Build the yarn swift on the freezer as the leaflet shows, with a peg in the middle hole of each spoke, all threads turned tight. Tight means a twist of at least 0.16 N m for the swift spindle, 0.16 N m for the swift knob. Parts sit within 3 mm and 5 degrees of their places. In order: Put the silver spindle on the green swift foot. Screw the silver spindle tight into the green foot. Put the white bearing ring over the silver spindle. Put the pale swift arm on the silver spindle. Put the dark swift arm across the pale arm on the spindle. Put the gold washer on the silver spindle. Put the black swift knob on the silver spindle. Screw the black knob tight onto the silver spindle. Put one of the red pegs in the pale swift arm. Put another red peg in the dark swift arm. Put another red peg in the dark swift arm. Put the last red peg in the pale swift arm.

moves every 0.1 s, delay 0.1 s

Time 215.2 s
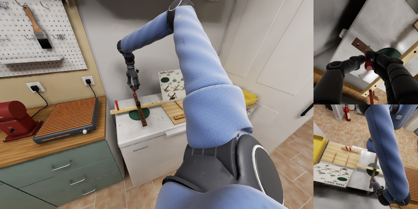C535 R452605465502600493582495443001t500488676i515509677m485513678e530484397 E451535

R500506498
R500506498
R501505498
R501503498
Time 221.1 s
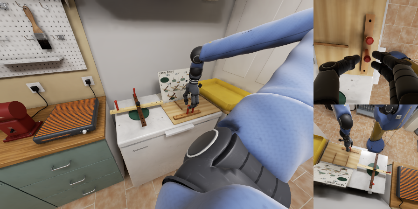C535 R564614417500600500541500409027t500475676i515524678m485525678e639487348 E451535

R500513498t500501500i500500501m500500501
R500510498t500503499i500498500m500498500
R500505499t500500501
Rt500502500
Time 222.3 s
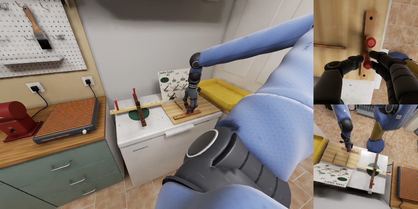C535 R564620417500600500541500409011t500484677i515517678m485518678e639489350 E451535

Rt500505500i500494500m500494500
Rt500499500i500494500m500498500
Rt500503499i500498499m500498499
Rt500506497i500496498m500496498
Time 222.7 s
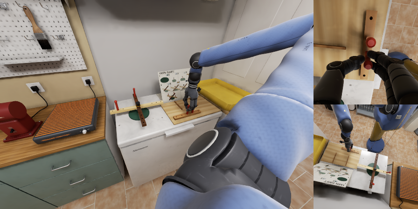C535 R564620417500600500541500409005t500486677i515512679m485514679e639489350 E451535

Rt500509496i500496497m500495497
Rt500506497m500496498
R500495498t500506498i500495498m500495499
R500491498t500506498m500495499
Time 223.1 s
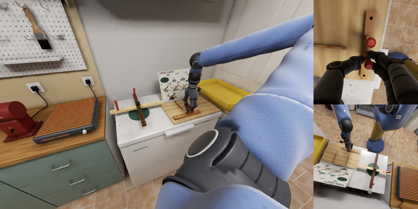C535 R564620417500600500541500409002t500488676i515512678m485513678e639489350 E451535

R500488499
R500486499
R499485499m500495498
R499486499t500507497i500494498
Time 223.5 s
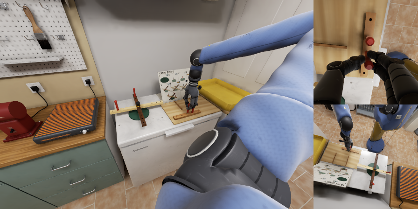C535 R564615417499600500541500409002t500488676i515512678m485512678e639486348 E451535

R500491499
hold
hold
R499491498m500494498
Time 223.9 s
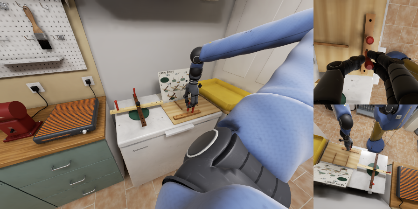C535 R564613417500600500541500409001t500488676i515512678m485512678e639485347 E451535

R495482497502499500500t500508497
R483474492507496499500
R471472488511494498500i500494498
R461471485513492498500
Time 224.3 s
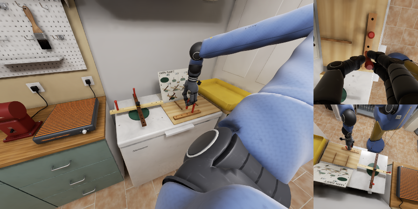C535 R557604414501600509546508411001t500489676i515512678m485512678e639481344 E451535

R457474485514491499500
R454479485512490499500
R452483484509489500500
R451488484506489500500
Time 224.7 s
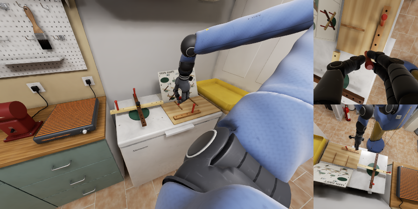C535 R538594409500596527558522422001t500489676i515511678m485512678e634478348 E451535

R453492484504489501500
R460496487502491501500e482498519
R467497489500492501500
R466498489499492501500
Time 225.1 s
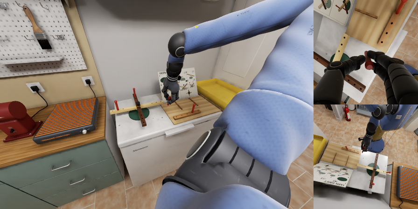C535 R520592403496595531569525432001t500489676i515511678m485512678e624475356 E451535

R463499488499492501500
R461500487497492500500
R460500487495491499500
R460500488494491498500
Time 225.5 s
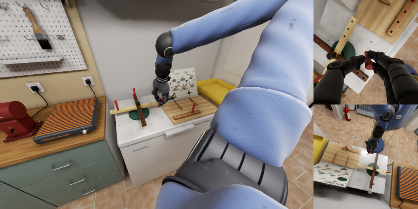C535 R504593398494596526577521440001t500489676i515511678m485512678e608469365 E451535

R460501489492491498500
R461501489490491497500
R462502490487492496500
R463505490486492495500
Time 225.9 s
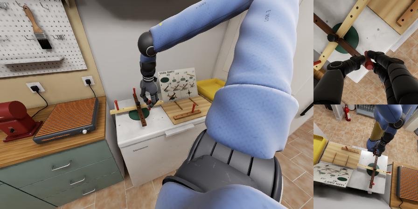C535 R487594393498599512585508448001t500489676i515511678m485512678e587462372 E451535

R468510492487493496500
R475514493490495497500
R488514496494497499500
R497511498
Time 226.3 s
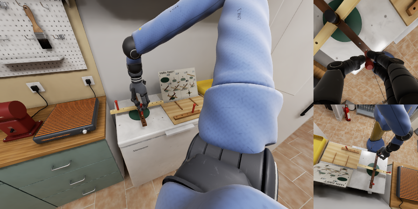C535 R477600389504600497589495455001t500489676i515511678m485512678e570461378 E451535

R501505499
hold
R500499498
hold
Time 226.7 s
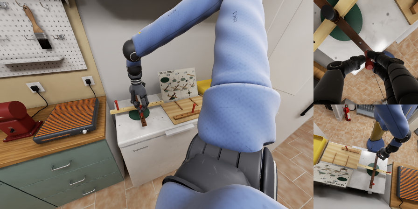C535 R476602389503600497589496455001t500489676i515511678m485512678e570462379 E451535

R500499499
hold
hold
R500498499
hold
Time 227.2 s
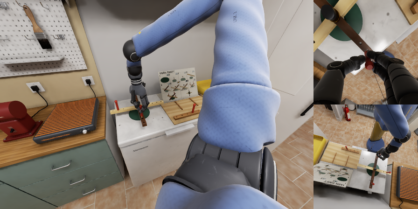C535 R476602390503600497589496455001t500489676i515511678m485512678e570463379 E451535

hold
R502502499500500499500
R503505498499500498500
R502505498
R500504499
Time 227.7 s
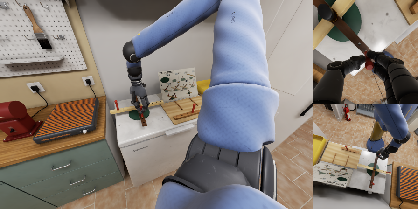C535 R477604389505600496589494455001t500489676i515511678m485512678e569463380 E451535

R500505499
R500506498
R500507498
R500506498
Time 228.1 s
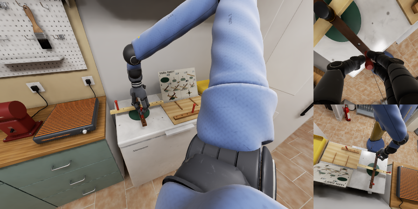C535 R477607390505600496589494455001t500489676i515511678m485512678e567464381 E451535

R500503499
hold
hold
hold
hold
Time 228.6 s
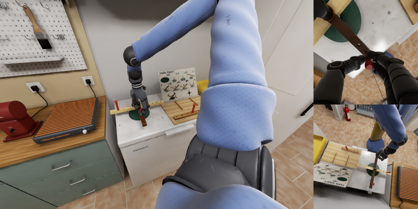C535 R477608390504600496589494455001t500489676i515511678m485512678e567465382 E451535

hold
Rt500505498i500496498m500495498
Rt500496499i500505499m500504499
Rt500485500i500514500m500513500
Rt500482500i500517500m500515500
Rt500486501i500516501m500514501
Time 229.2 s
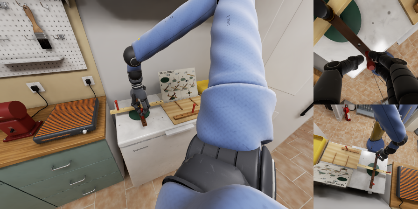C535 R477608390504600496589494455023t500477676i515522678m485522678e567465382 E451535

Ri500508500m500507500
Ri500502500
hold
R501495498m500499500
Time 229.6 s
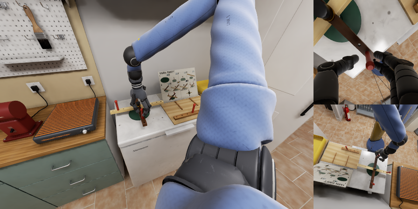C535 R477608390504600496589494455037t500470677i515529678m485529678e567465382 E451535

R501487498
R503476499501501500500
R507465500502502501500
R517466502506503502500
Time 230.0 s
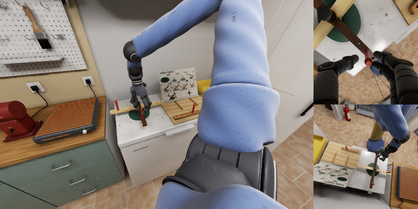C535 R478601390504600497589495454036t500470677i515529678m485528678e570463379 E451535

R529477506510506504500
R536488508512507505500i500499500
R538493509512508505500
R538495509512508504500
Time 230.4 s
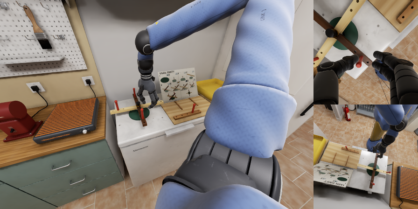C535 R493593394496599513583510446036t500470677i515528678m485528678e595465370 E451535

R538496509511508503500
R539496509509509502500t500501500
R541496510507509501500e535503474
R544497511505510500500e529492466
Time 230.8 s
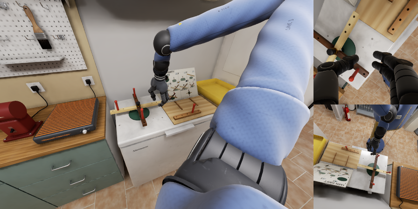C535 R509592399493596526575522438035t500471677i515528678m485528678e615471360 E451535

R543497510504510500500e529499470
R539498510503508500500e528507477
R534498510502507499500
R531499509501507499500
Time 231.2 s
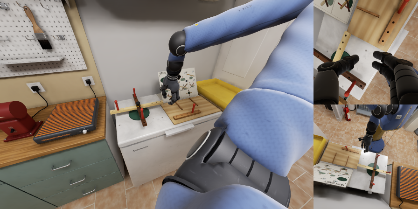C535 R526591405496595531567525430035t500471677i515528678m485528678e626471349 E451535

R534500509500508499500
R541500510499509499500
R546501512497510500500t500502500i500499500m500499500
R548502513496511500500t500505498i500497499m500496499
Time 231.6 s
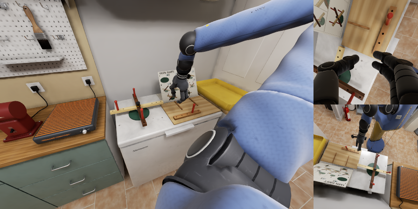C535 R544592410500596528557523421034t500472677i515528678m485528678e636474340 E451535

R549505515493511500500t500499500i500499500m500499500
R548508515490511501500t500498500
R546510515489510501500
R544511514487509501500
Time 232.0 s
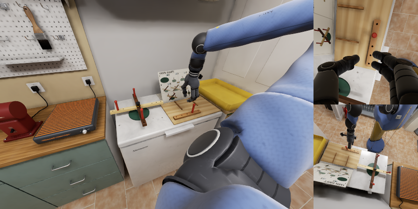C535 R564596417501599515543513411033t500472676i515527678m485527678e640476335 E451535

R537514511488508502500t500501500m500499500
R527517508491506501500t500504499i500497499m500497499
R517517504495504500500t500501500i500499500m500499500
R506514501t500499501m500501501
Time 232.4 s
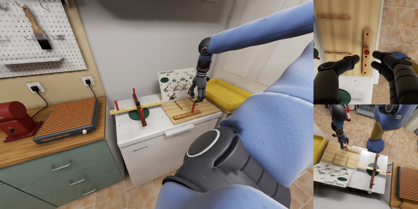C535 R577604421499600500535500406029t500474676i515526677m485525677e640479338 E451535

R501508499i500501501m500502501
R499502498m500501500
hold
hold
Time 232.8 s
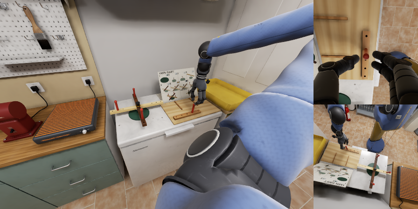C535 R577606421500600500534500406033t500472677i515527678m485527678e640480340 E451535

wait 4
R499498498
hold
hold
hold
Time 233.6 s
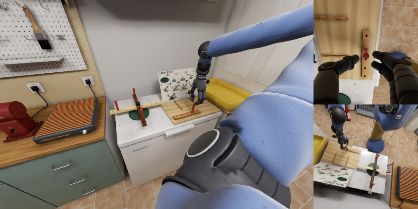C535 R577606421500600500534500406033t500472677i515527678m485527678e640480340 E451535

R498506500
R497513500t500501500
R498517500t500504499i500497499m500498499
R499517499t500504500i500496500m500497500
R499517498t500502500i500498500m500499500
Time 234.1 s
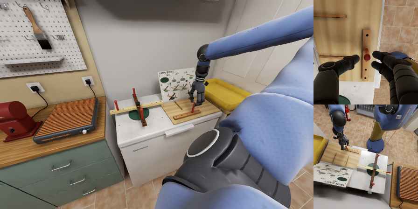C535 R576611421500600500534500406031t500473677i515526678m485526678e640482342 E451535

R500515498t500504499i500497500m500497500
R500513498t500501500i500500501m500500501
R500510499t500503499i500498499m500498499
R500505499t500501500i500498500m500498500
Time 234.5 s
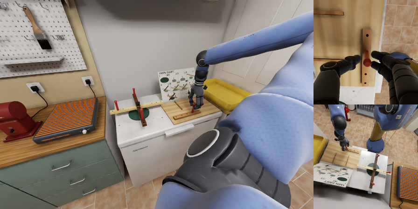C535 R576619421500600500534500406024t500477676i515523678m485524678e641486345 E451535

hold
Rt500504499i500496499m500497499
Rt500503500i500495500m500496500
Rt500503501
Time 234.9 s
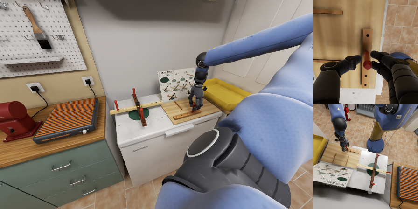C535 R576621421500600500534500406019t500479676i515520678m485521677e641486346 E451535

Rt500502501i500496501m500497501
Rt500503500i500496500m500496500
Rt500505500i500495500m500496500
Ri500495500m500495500
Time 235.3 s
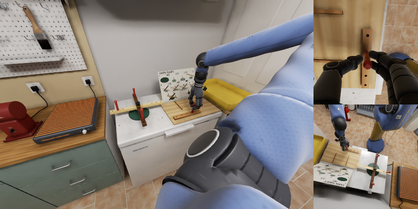C535 R576621421500600500534500406011t500483676i515515678m485517678e641486346 E451535

Rt500504500i500495500m500496500
Rt500502500i500495500m500496500
Rt500501500i500499500m500499500
Rt500504498i500497498m500498499
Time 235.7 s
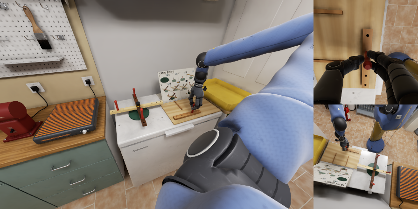C535 R576621421500600500534500406004t500485677i515511679m485514678e641486346 E451535

Rt500508497i500495498m500495498
Rt500509496i500494497m500494497
Rt500506497i500495498m500495498
R500495499t500505498
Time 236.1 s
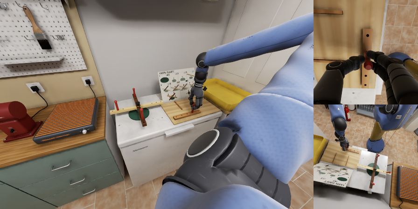C535 R576621421500600500534500406002t500487676i515510678m485513678e641486346 E451535

R500491499
R500488498
R499486498t500506498
R499485499
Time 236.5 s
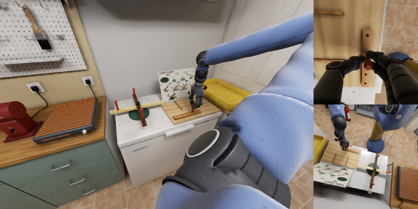C535 R576617421500600500534500406002t500487676i515510678m485513678e641485344 E451535

R500486499
R500491499
hold
hold
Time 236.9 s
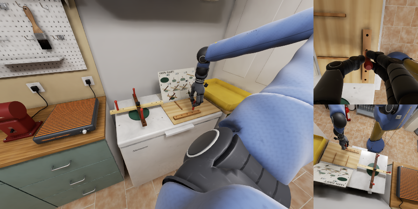C535 R576613421500600500534500406001t500487676i515510678m485513678e640483343 E451535

hold
R499490499i500495498m500495498
R496481499502499500500t500507497
R485474501507497499500
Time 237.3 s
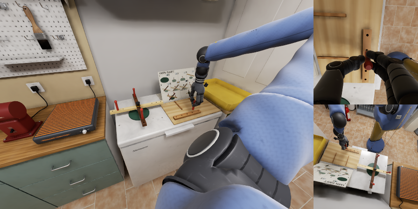C535 R576612421500600500534500406001t500487676i515510678m485513678e640482342 E451535

R473471504512495497500m500494498
R464470507515494497500
R460473508515493497500
R456478509514492498500t500507497i500494498
